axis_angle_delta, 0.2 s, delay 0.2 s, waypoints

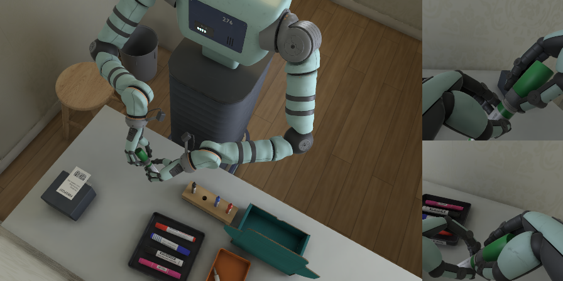R 471 -17 177, 3 50 -86, 98 -19 -8, 21, tips 13 23 104, 18 56 105, 3 57 105. L 474 2 143, -1 -84 -54, -100 1 0, 16, tips 13 -24 105, 19 -52 106, 4 -53 105. Base. Camera 803 296 1181, -44 -15 -89, -48 87 9

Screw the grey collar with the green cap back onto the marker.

right position: -0.3 0.0 -0.2; rotation: -0.02 -0.48 0.88 38.7; gripper: 3.5; thumb: 0.0 -0.7 0.0; index: 0.0 0.6 0.0; middle: 0.0 0.6 0.0
left position: 0.0 0.0 0.0; rotation: -0.74 -0.34 0.58 0.8; gripper: 0.0; thumb: 0.3 -1.9 -0.6; index: -0.1 1.4 -0.5; middle: 0.0 0.4 -0.2
base: 0.0 0.0 0.0
